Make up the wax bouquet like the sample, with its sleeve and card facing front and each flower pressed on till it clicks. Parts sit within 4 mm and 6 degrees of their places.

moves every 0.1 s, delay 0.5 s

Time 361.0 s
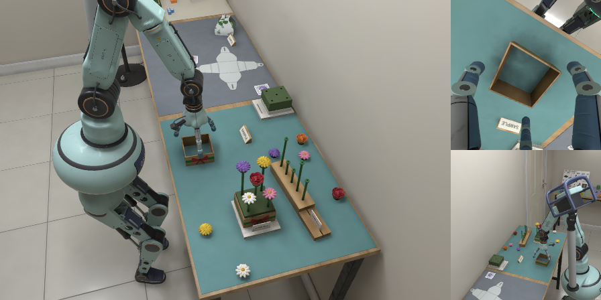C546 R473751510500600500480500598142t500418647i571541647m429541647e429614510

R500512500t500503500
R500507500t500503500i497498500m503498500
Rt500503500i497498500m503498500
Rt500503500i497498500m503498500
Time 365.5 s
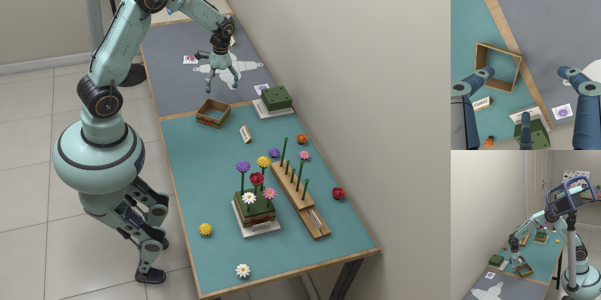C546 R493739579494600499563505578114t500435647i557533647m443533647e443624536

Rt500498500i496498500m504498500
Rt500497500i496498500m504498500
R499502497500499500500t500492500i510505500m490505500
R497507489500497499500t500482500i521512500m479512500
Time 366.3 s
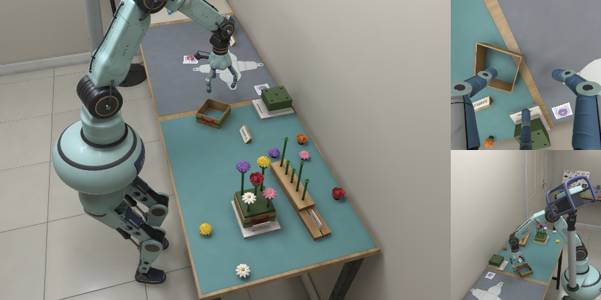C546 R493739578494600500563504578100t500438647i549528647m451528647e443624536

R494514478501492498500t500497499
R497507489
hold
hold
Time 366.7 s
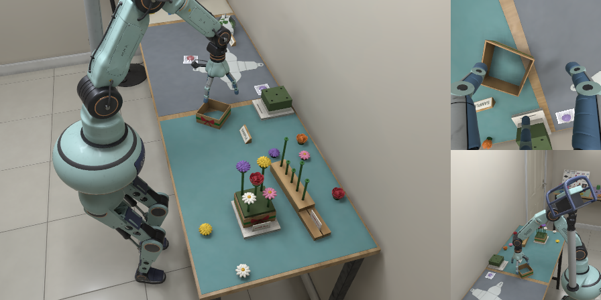C546 R490744570497600499554502584142t500422647i571541647m430540647e442623533

hold
hold
hold
hold
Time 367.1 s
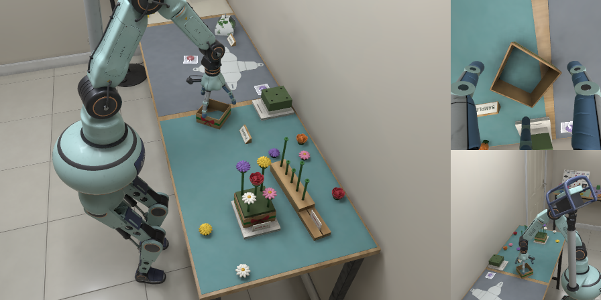C546 R488750561500600501544500590142t500418646i571541647m429541647e442622530

R500506501t500506501i495498500m504498500
R500513501
R501517501t500505500
R500519500t500503499i497498499m503498499
R500517500t500502499i497498499m503498499
R500513500t500503500i497498500m503498500
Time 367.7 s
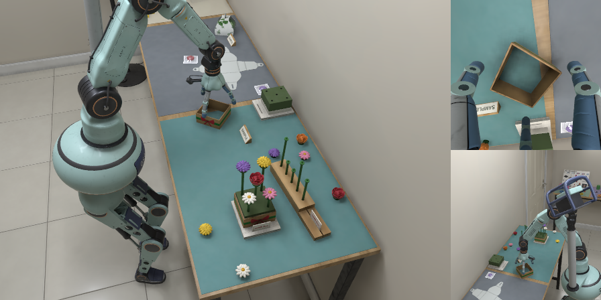C546 R488750561500600500544500590142t500418646i571541647m429541647e441622530

R500506500t500503500i496497500m504497500
Rt500503500i496497500m505497500
Rt500503500i496498500
Rt500503500i496498500m504498500
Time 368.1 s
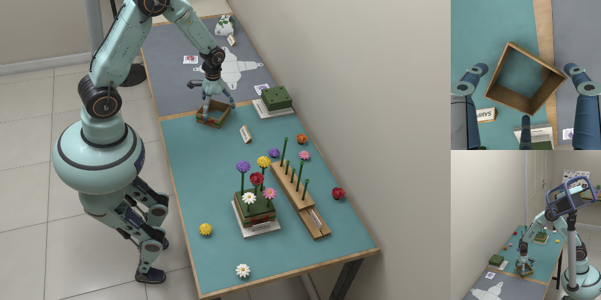C546 R488757561500600500544500590136t500424647i566538647m434538647e446625532

Rt500503500i500501500m500501500
Rt500503500
Rt500503500
Rt500503500
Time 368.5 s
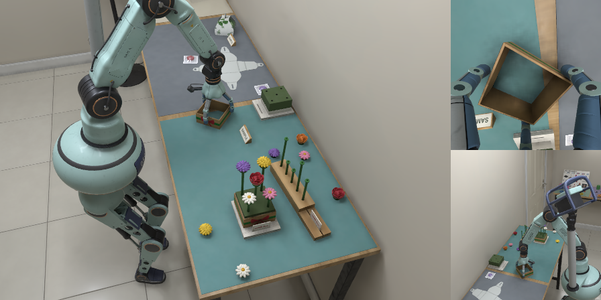C546 R488760561500600500544500590126t500428647i561535647m439535647e448627534

Rt500503500
Rt500503500
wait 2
Rt500498501i497498501m503498501
Rt500499501i496498501m504497501
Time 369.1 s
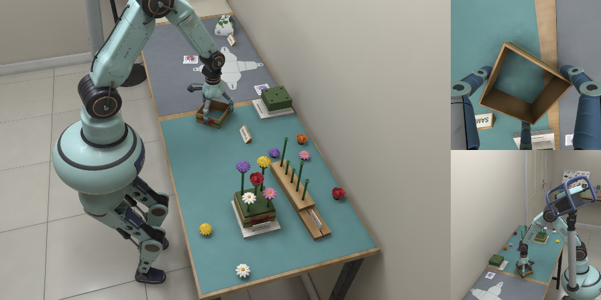C546 R488760561500600500544500590122t500433647i561535646m439535646e448627534

hold
hold
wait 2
R500491500
R501481503499502500500
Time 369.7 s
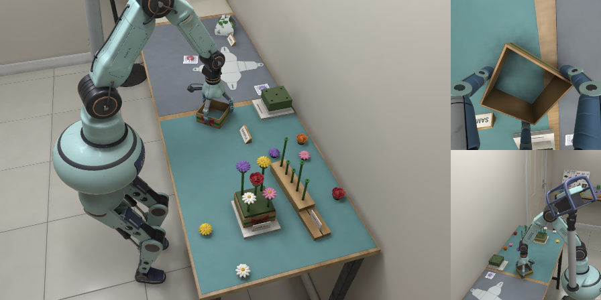C546 R488760561500600500544500590120t500434647i560535647m440534647e448627534

R504474514499506501500
R508472527500509502500
R511475538500512502500
R512481543500514501500
R513486546500516502500
R513488547500517502500
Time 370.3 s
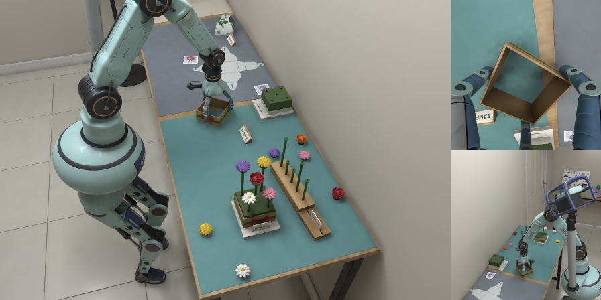C546 R488756562500600500545500589120t500434647i560534647m440534647e445625533

R513490547500517502500
R513490546501517501500
R513490546501516501500
R514490546501516501500
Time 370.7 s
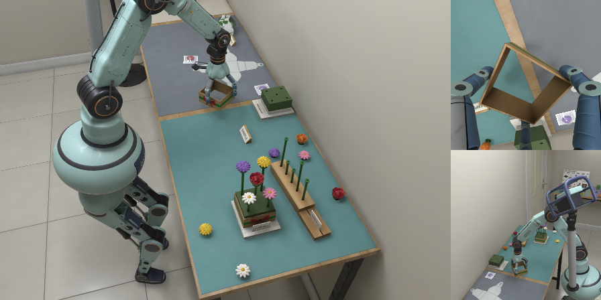C546 R492746576498600499560502580120t500434647i560534647m440534647e444625537

R514490546501516501500
R513490547501516501500
R513491547502514501500
R513491545502512501500
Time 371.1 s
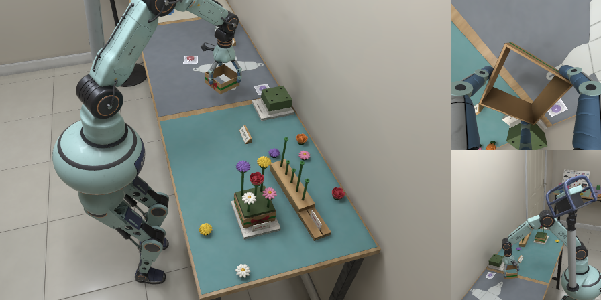C546 R498741597495600500578504562120t500434647i560534647m440534647e448632547

R512492538501509501500
R509494529501506501500
R504497515501503500500
hold
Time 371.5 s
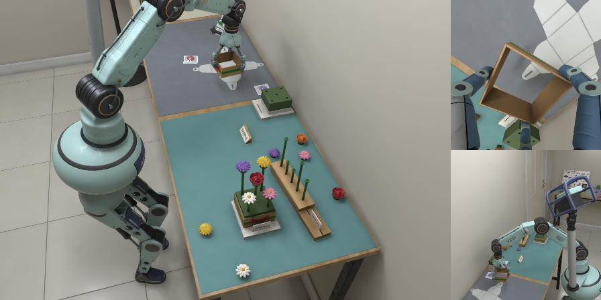C546 R504736618493600502591506541120t500434647i560534647m440534647e453644558

hold
R501499500
hold
hold
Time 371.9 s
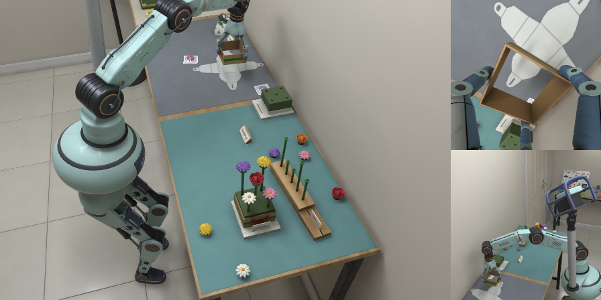C546 R509733634491600504596508527120t500434647i560534647m440534647e457660568

hold
B503496500
B508489500
B515482500
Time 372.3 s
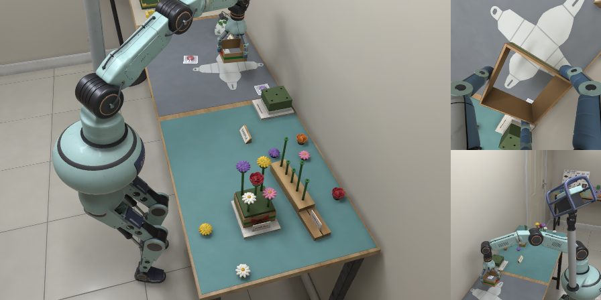C546 R510732635491600504596507526120t500434647i560534647m440534647e457661569

B520476500
B524471500
B525469500
B526467500
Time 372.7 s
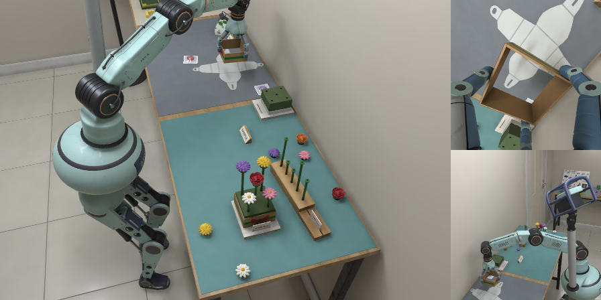C546 R510732635492600504596507527120t500434647i560534647m440534647e457661569

B526468499
B524471499
B520476500
B515482500
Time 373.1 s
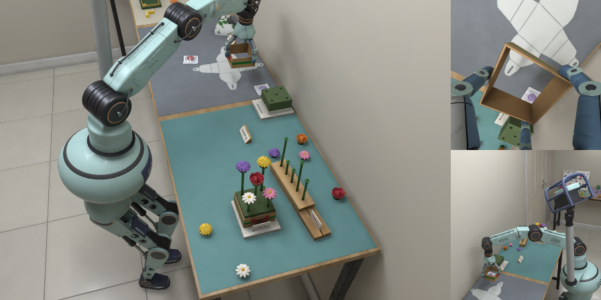C546 R519732623492600504596507527120t500434647i560534647m440534647e465661559

B509489500
B503495500
hold
hold
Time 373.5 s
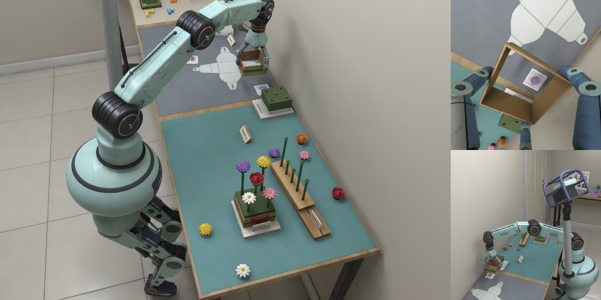C546 R531732609491600505596507526120t500434647i560534647m440534647e476661544

hold
hold
hold
hold
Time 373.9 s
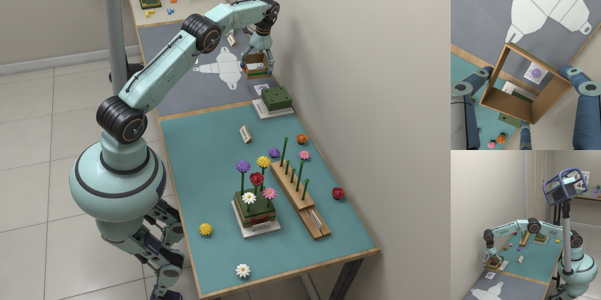C546 R534732605491600505596507526120t500434647i560534647m440534647e481661539

hold
R508502490
R517503478
R525505466
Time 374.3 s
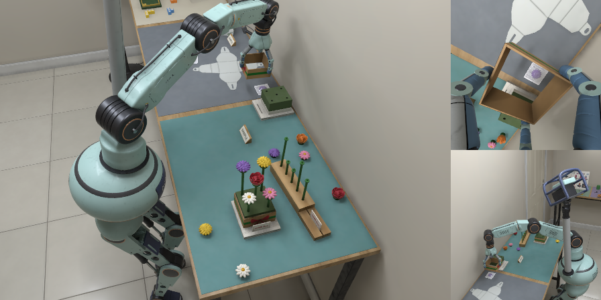C546 R533732605491600505596507526120t500434647i560534647m440534647e480661539

R531506458
R533507456
R533507456500500500500
R527506463
R520504473
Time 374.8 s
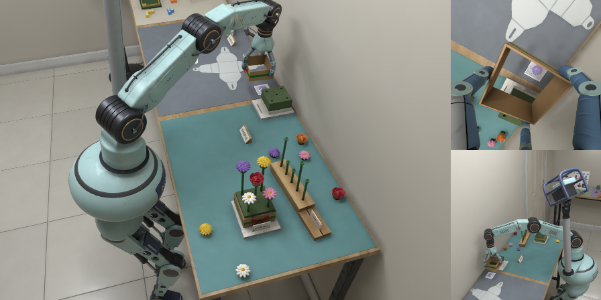C546 R537733601492600505596507526120t500434647i560534647m440534647e482660537

R511502486
hold
hold
hold
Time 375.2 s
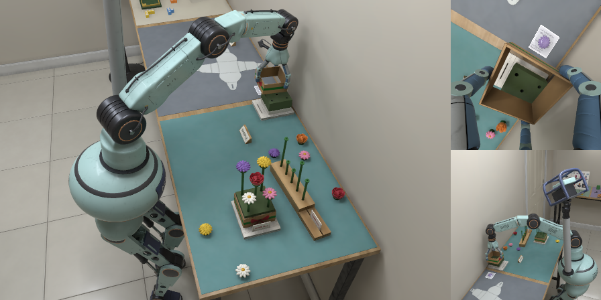C546 R551736582491599505596507526120t500434647i560534647m440534647e488658527

R500500500
hold
hold
R500504501500499500500
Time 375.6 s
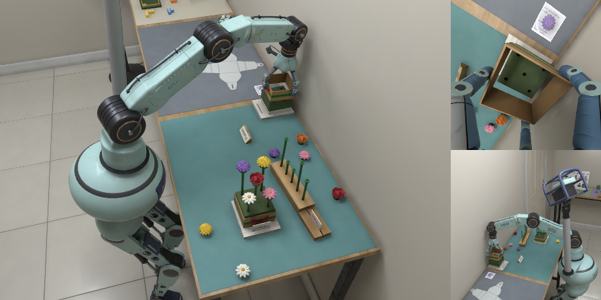C546 R556737574491599505596507526120t500434647i560534647m440534647e491659523

R500507501
R500509501
R500510500
R499507501
R497503502
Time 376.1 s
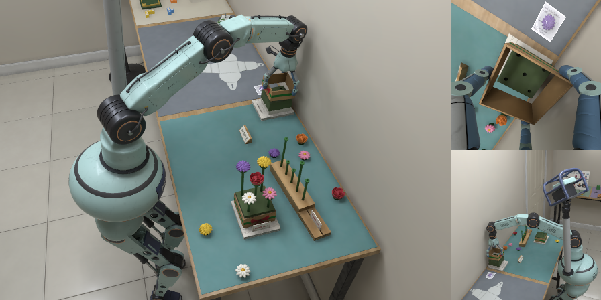C546 R556737574491600505596507527120t500434647i560534647m440534647e491659524

R496501502499500498500
R497502501498500497500
R498503501498500496500
R498504501498500496500
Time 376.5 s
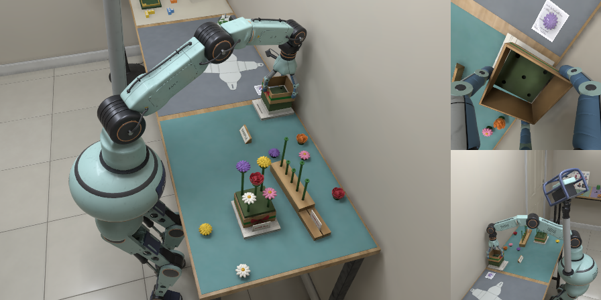C546 R556741575491600505596507527120t500434647i560534647m440534647e492660524

R499504501498500497500
R500505501
R500509500499500499500
R500511500
